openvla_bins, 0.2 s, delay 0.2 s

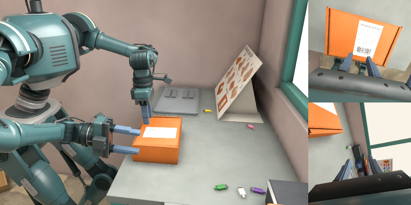R -53 113 763, 98 14 -11, 9 -92 -38, 50. L -23 54 954, 10 92 37, -15 38 -91, 41. Base. Camera 519, -1 -93 -37

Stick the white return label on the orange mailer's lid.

128 128 128 128 128 128 116 134 107 154 127 128 128 118 128 128 128
